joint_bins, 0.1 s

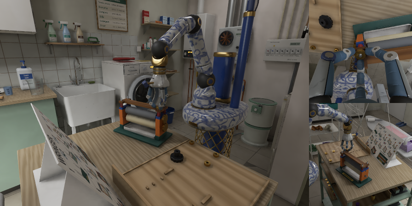R joints 30 18 36 106 -12 60 127, 479 1 196, 0 0 -100, -44 -90 0, 27, tips 0 -22 146, 18 10 146, -18 11 146. Torso joints 567. Base. Camera 1005 517 444, -66 -69 -30, -72 69 1

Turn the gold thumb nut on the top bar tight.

134 130 134 128 125 128 84 61 128 128 128 128 128 128 128 128 128 128 128 128 128
